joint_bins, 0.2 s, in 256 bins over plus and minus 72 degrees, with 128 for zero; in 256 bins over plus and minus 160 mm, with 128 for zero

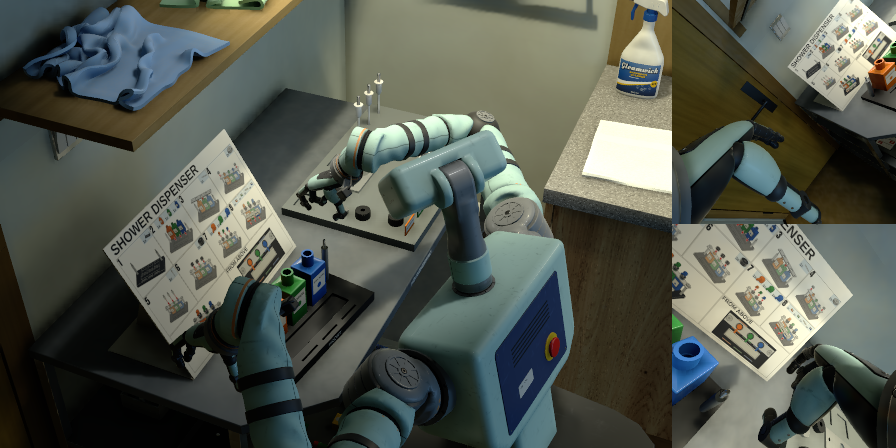R joints 82 73 -45 126 104 -110 104, 504 -190 143, -2 1 -100, 100 2 -2, 34, tips 13 7 94, 13 71 93, 5 37 63. L joints 130 132 -62 128 156 -120 72, 302 383 315, 0 0 -100, -100 0 0, 81, tips 13 10 103, 18 -89 104, 3 -90 105. Torso joints 158. Base. Camera -395 1083 1329, 44 -65 -61, -84 -55 -2

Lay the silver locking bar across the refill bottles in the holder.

113 137 138 124 123 141 107 99 128 128 128 128 127 127 128 128 128 128 128 128 128 128 128 128 255 128 128 128 128 128 128 128 128 128 128 128 128 128
